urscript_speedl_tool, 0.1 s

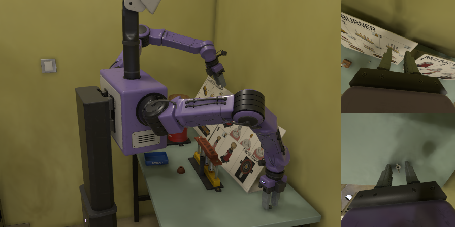R 395 794 1100, -1 100 0, 88 1 47, 36. L 273 494 1724, 42 88 20, 42 0 -91, 34. Base. Camera 814, 1 36 93, 100 -1 0

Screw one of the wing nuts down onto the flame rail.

speedl(in_tool([0.004, 0.003, 0.001, 0.00, 0.00, 0.00]), a=5) # right
rq_move(158) # right
speedl(in_tool([0.000, 0.000, 0.000, 0.00, 0.00, 0.00]), a=5) # left
rq_move(163) # left
set_base([0.000, 0.000, 0.00])
